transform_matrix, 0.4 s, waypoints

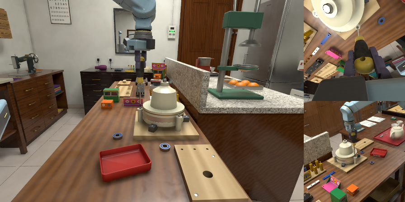R 644 -26 255, -1 0 -100, -87 -49 1, 31. Base. Camera 323 -576 312, 53 79 -31, 84 -55 2
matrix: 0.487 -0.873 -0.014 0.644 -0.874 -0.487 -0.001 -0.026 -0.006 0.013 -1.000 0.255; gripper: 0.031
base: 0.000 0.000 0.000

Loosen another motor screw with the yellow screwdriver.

matrix: 0.996 -0.092 -0.012 0.630 -0.092 -0.996 -0.020 -0.018 -0.010 0.021 -1.000 0.251; gripper: 0.000
